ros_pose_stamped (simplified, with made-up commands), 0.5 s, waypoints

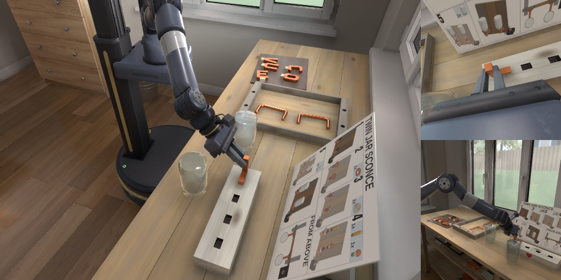R 533 -553 106, 70 -8 -71, -12 -99 0, 14. Base. Camera 590 -1135 695, -19 73 -66, 97 25 -1
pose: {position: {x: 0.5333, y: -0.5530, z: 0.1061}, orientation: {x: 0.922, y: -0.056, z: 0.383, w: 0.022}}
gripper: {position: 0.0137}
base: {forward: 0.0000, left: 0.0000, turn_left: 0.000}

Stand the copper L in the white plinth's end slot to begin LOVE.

pose: {position: {x: 0.5338, y: -0.5528, z: 0.0981}, orientation: {x: 0.922, y: -0.056, z: 0.383, w: 0.021}}
gripper: {position: 0.0000}
base: {forward: 0.0000, left: 0.0002, turn_left: 0.000}
